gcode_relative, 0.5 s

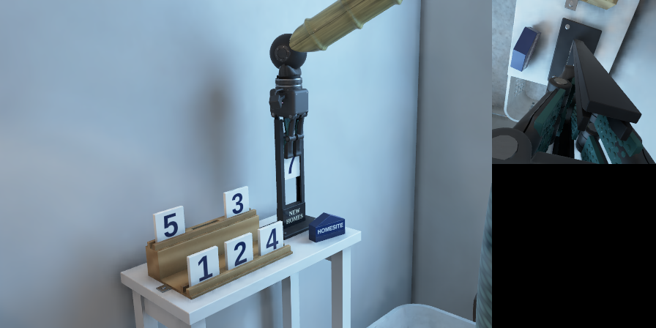R 734 -422 195, 1 1 -100, 98 -17 1, 7. Camera 80 596 459, 60 -77 -24, -80 -60 -5

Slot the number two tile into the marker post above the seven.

G91 G1 X-0.3 Y0.0 Z-0.1 A0.0 B0.0 C0.0 S39.5
